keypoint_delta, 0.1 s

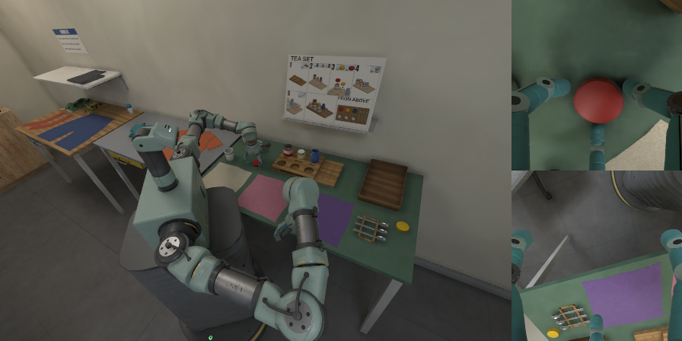R 62 695 416, 0 100 0, -19 0 98, 142, tips 0 -82 147, 71 41 147, -71 41 147. L -105 874 1072, 5 100 8, 48 4 -87, 65, tips 0 40 146, 35 -20 146, -35 -19 146. Base. Camera 892, -8 66 75, 99 13 0

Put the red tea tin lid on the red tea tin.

R500500499500500501500499501 L502501503498499490493501498t500501500i501500501m499499500 B500500500
